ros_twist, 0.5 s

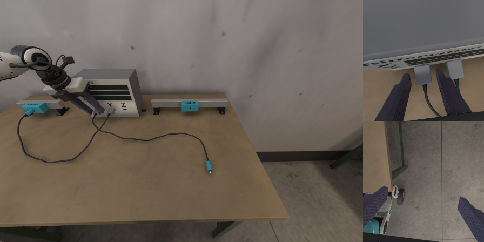R 428 -410 415, 0 0 -100, 0 -100 0, 128. L 542 477 63, 32 -5 -95, 17 -98 11, 46. Base. Head 10 42. Camera 152 14 418, 73 13 -67, 17 -98 0

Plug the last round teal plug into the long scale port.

right_twist: {linear: {x: 0.000, y: 0.000, z: 0.000}, angular: {x: 0.00, y: 0.00, z: 0.00}}
right_gripper: {position: 0.128}
left_twist: {linear: {x: -0.068, y: -0.036, z: 0.088}, angular: {x: -0.02, y: 0.08, z: 0.64}}
left_gripper: {position: 0.046}
cmd_vel: {linear: {x: 0.000, y: 0.000}, angular: {z: 0.000}}
head: {pan: 0.00, tilt: 0.00}
